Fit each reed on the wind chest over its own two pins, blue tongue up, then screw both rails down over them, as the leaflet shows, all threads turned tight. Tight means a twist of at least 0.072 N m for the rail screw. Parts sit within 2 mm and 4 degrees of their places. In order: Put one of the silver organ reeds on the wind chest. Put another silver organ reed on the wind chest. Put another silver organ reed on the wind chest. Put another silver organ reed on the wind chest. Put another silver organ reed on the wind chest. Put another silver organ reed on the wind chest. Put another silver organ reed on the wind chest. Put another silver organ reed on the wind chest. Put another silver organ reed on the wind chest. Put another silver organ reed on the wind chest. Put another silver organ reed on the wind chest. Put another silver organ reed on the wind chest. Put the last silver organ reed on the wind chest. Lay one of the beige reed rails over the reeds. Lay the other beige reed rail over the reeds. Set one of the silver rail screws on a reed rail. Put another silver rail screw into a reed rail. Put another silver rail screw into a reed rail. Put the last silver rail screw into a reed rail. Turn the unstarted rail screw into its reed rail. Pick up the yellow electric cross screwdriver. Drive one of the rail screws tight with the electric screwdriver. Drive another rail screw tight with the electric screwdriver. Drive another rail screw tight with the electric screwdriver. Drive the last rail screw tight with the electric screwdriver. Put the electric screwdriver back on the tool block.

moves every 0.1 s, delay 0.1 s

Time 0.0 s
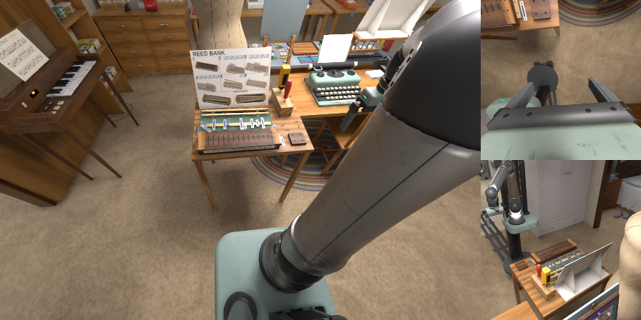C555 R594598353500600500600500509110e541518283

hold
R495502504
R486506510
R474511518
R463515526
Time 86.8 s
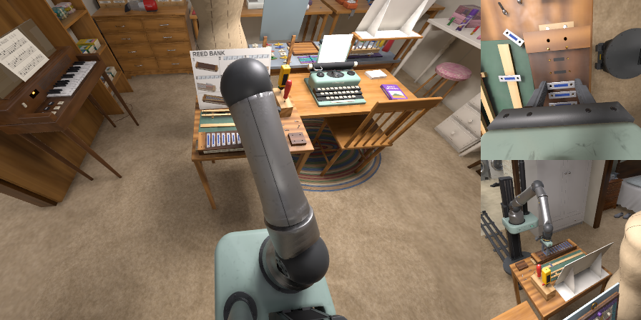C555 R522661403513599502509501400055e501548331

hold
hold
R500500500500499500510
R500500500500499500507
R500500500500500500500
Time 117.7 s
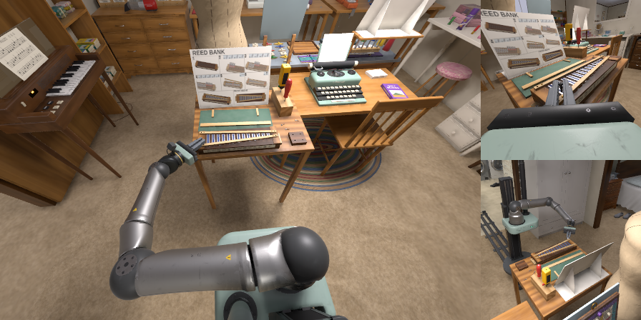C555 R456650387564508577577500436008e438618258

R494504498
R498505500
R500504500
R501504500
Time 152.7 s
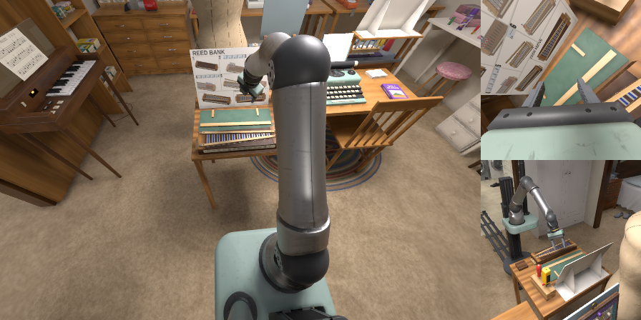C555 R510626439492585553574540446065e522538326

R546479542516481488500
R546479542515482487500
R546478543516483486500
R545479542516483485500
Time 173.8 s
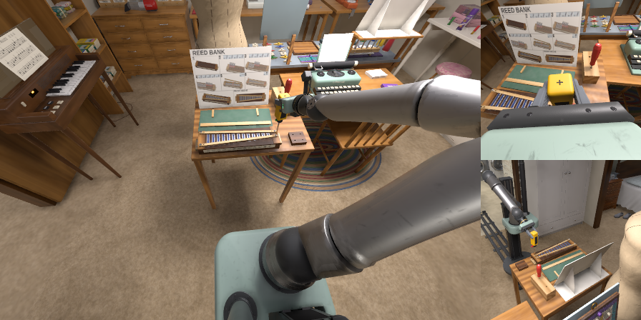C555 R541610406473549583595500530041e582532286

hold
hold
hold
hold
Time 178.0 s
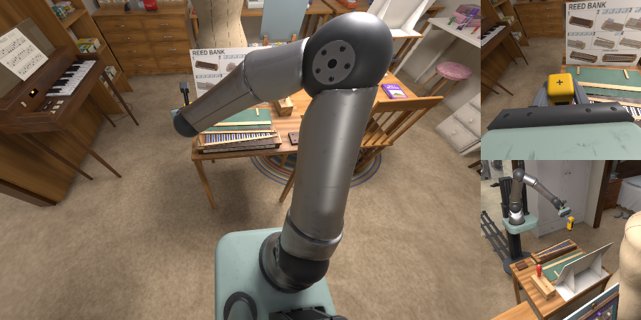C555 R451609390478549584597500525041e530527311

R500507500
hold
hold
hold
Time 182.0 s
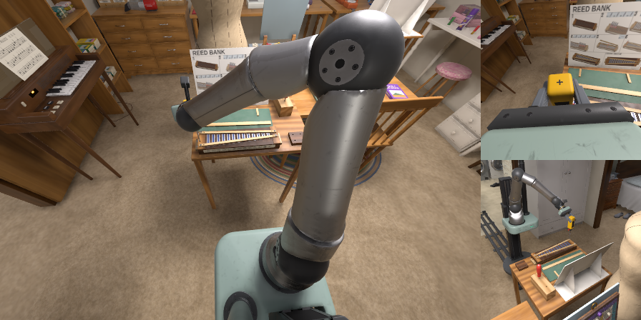C555 R451606393474550583596500529041e532526309

R496499542501507500500
R497502537500506500500
R498502523501503500500
R499501510501501500500e500508510
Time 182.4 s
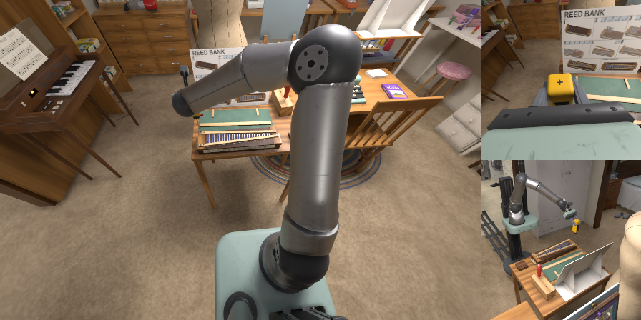C555 R449607409482549585598500521041e529532320

hold
R501499500
hold
hold
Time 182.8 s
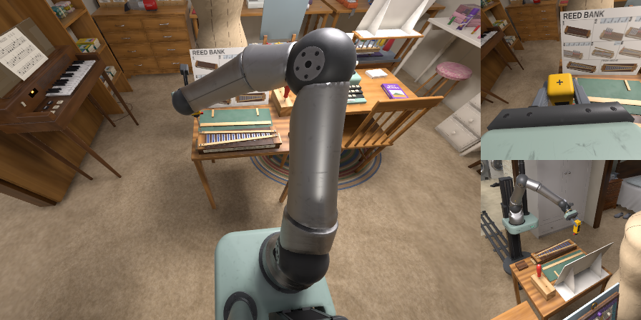C555 R449607411482549585598500520041e529534323

hold
R500502500
R500505501
R500506501
R500505500
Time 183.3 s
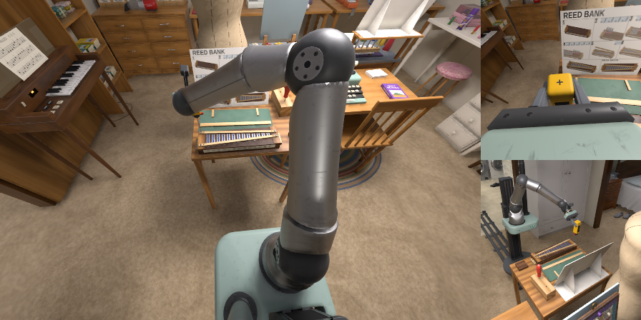C555 R449608411482549585598500520041e529535323

R501503499
hold
hold
hold
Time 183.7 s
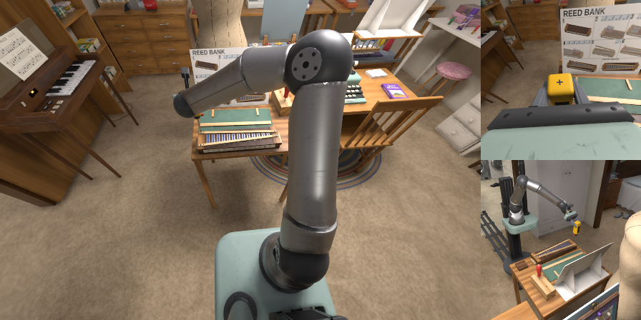C555 R449609411482549586598500521041e529535324

R500503500
R500506500
R500507500
hold
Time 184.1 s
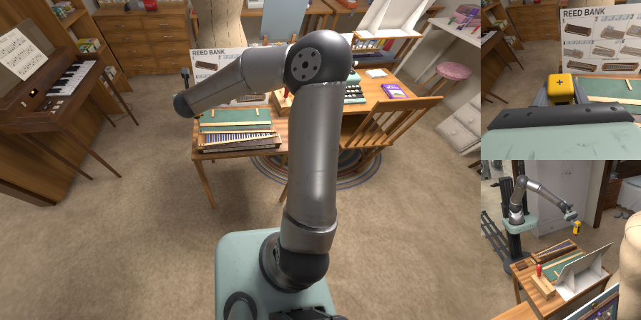C555 R449609411482548586598500521041e529535324

hold
hold
hold
hold
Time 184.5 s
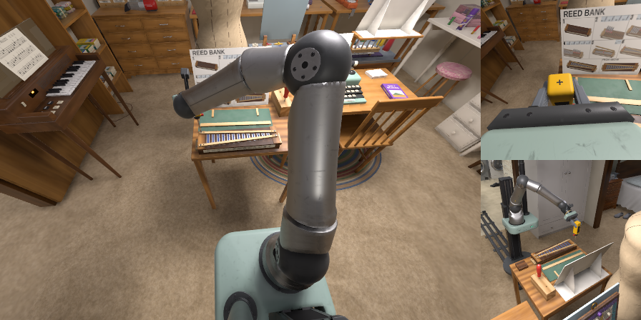C555 R449609411482548586598500521041e528535324

R500508501
hold
hold
hold
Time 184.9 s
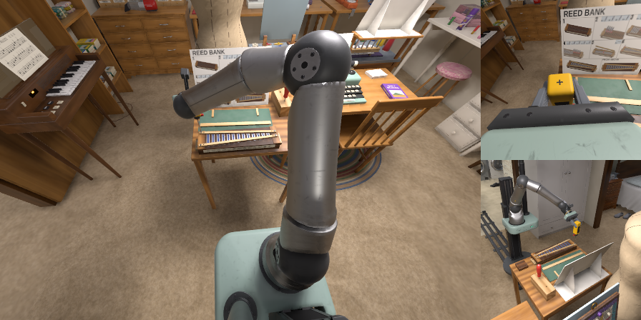C555 R449609411482548586598500521041e528535325

hold
hold
R501508501
hold
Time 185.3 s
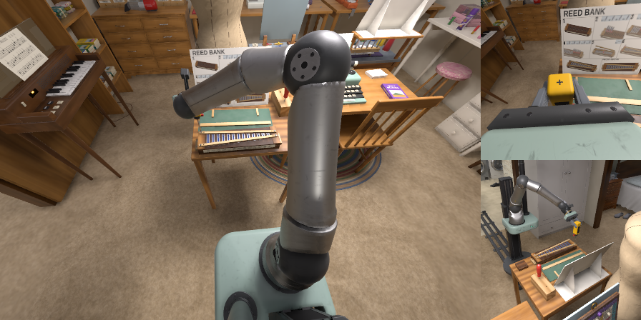C555 R449610411482548586598500521041e528535325

hold
hold
hold
R500508501
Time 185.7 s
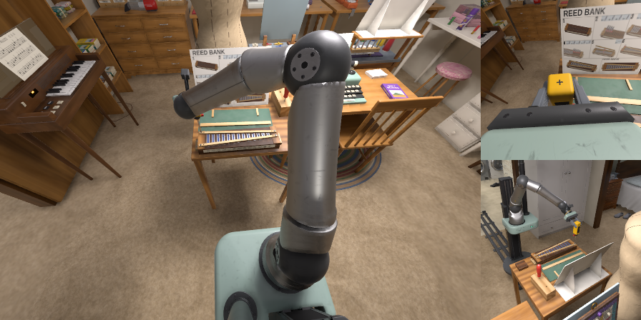C555 R449610411482548586598500521041e528535325

hold
hold
hold
hold
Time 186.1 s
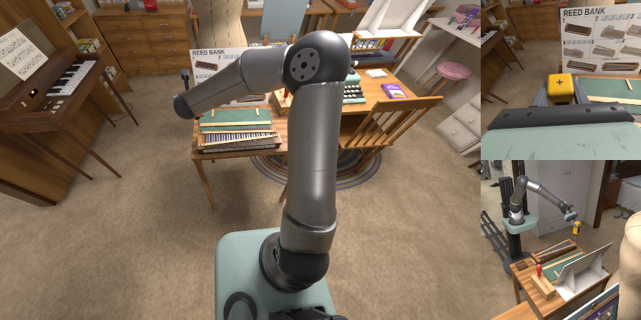C555 R449610411482548586598500521041e528535325

hold
hold
hold
hold
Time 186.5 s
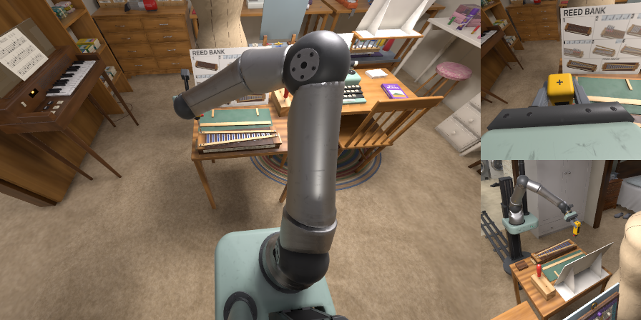C555 R449610411482548586598500521041e528536325

hold
hold
hold
R501507501
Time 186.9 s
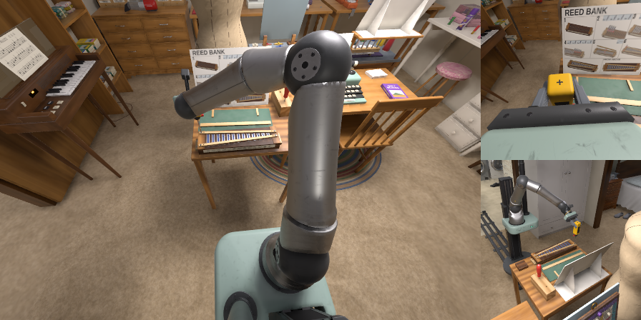C555 R449610411481548585598500522041e529535325

hold
hold
hold
R501502501499500500500
R500498501499497500500
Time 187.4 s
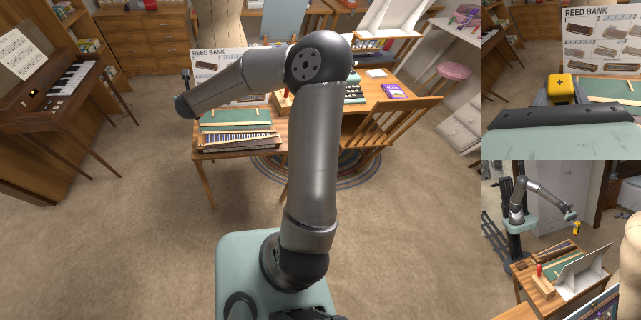C555 R449610411481548585597500522041e529535325

R500492501
R501487501500499500500
R509487506
R521492514
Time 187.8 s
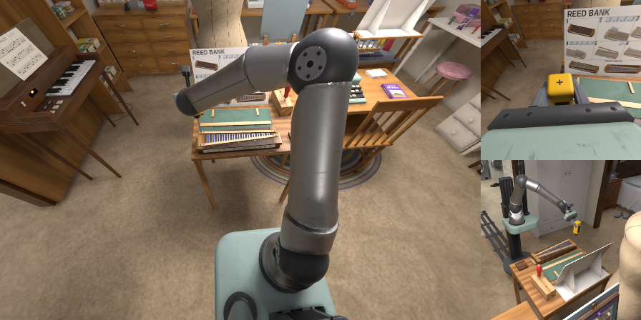C555 R449607411478549584597500525041e530534322

R535495524500501500500e518499500
R545497532
R551498536500502500500
R551498536
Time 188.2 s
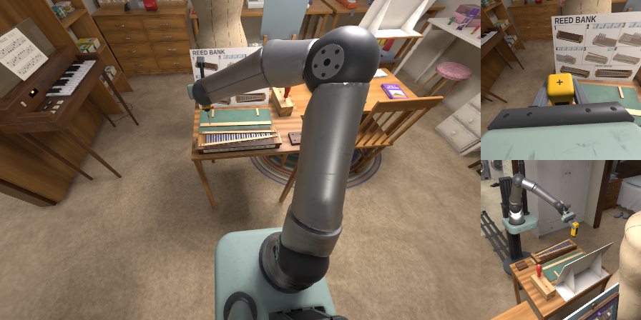C555 R463605421479549584597500524041e537533321

R550498536501502500500e521506505
R551499536e521509507
R551499536500501500500e519508507
R552498536500502500500e515508507
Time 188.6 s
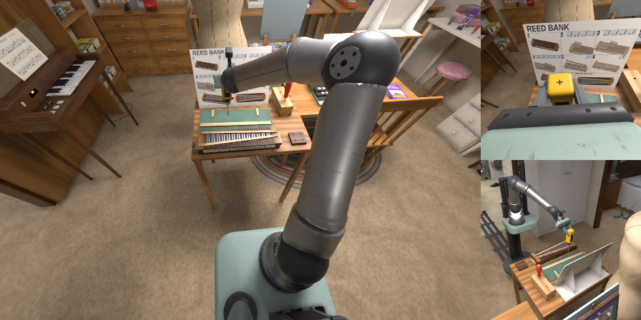C555 R485605437481549585598500522041e546535323

R551498536e512509508
R550498535500501500500e508510509
R549498534500502500500e501509510
R547498533e504512512
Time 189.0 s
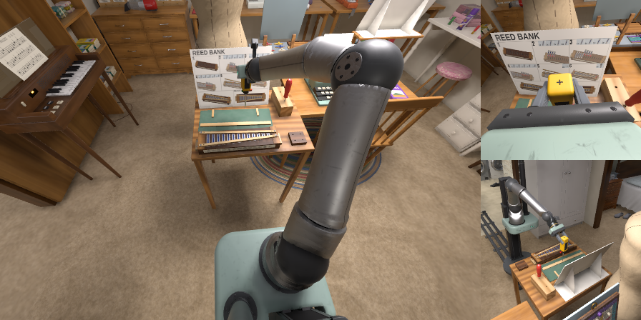C555 R511604455483549585598500520041e551540328

R542498531501501500500e524522516
R542497529501502500500e540531517
R542497529e542537518
R544497532500501499500
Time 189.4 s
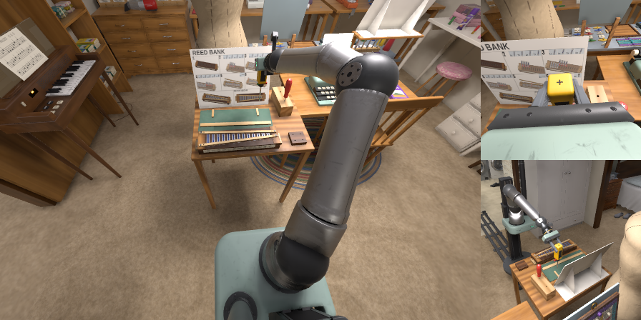C555 R528604466485549586599500517041e561549333

R549498535
R549499535501501500500
R544499531
R528499520501501500500
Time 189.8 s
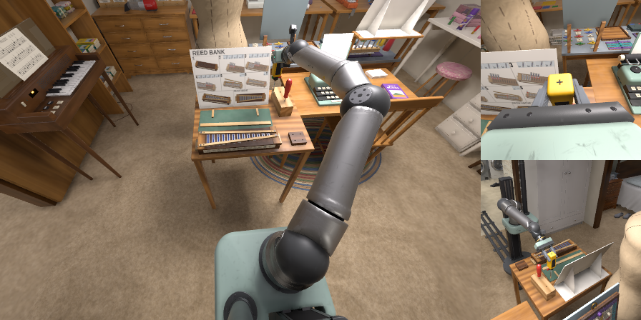C555 R548604481486550586599500516041e574570342

R511499511501500499500e501527511
R508498508501500499500e505536510
R511501505501501500500e506527507
Re504510502
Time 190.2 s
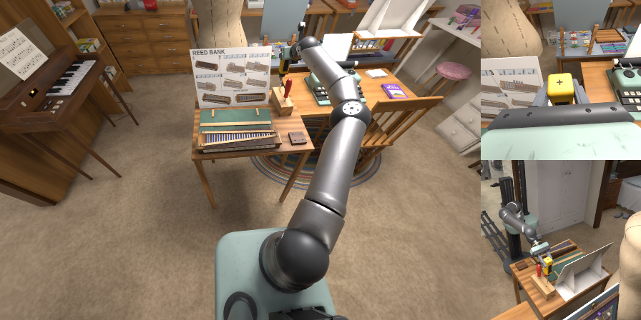C555 R557604488487549586599500515041e576585348

hold
hold
R499498500500500500500
hold
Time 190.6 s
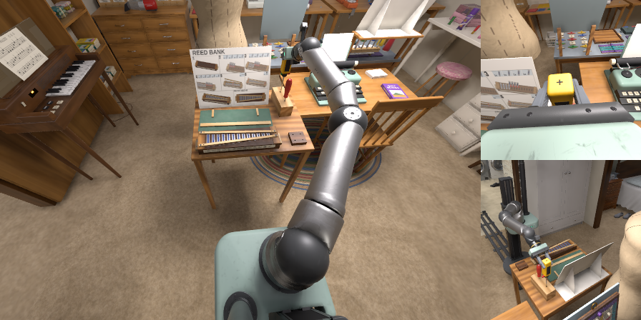C555 R559604488487549586599500515041e577588348

R499501500
R500505500
R500507500
R500507499
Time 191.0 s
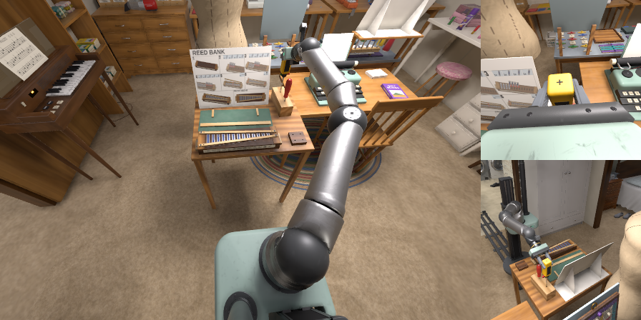C555 R558605488487549586599500515041e577588348

R499506499
hold
hold
hold
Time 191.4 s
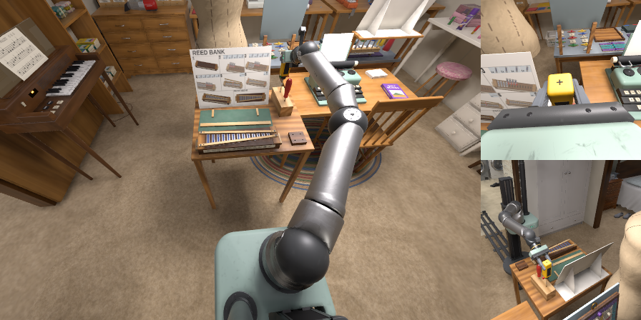C555 R558608488487549586599500515041e577589348

R500513500
R500527500
R500532500
R500525499
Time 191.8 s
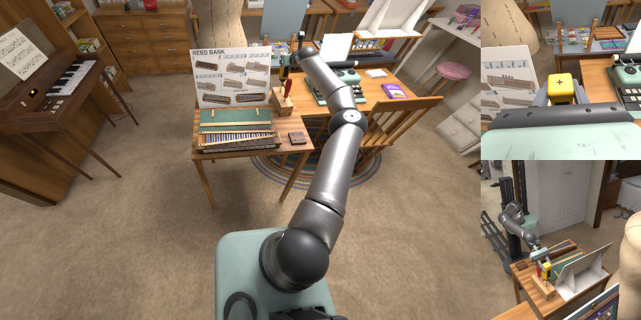C555 R558614488487549586599500515041e579592348

R500516499
R500508500
R500502500
hold
